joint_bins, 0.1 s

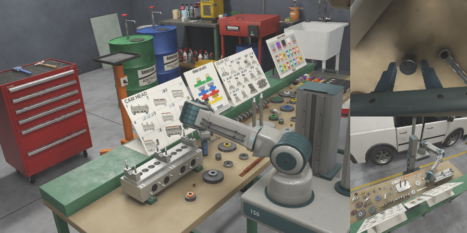R joints 78 77 -65 80 71 69 69, -167 -562 30, 1 0 -100, -65 -76 -1, 43. Torso joints 568. Base. Camera 1036 459 906, -65 -65 -40, -68 73 -9

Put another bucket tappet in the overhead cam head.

128 128 128 128 128 128 128 6 128 128 128 128
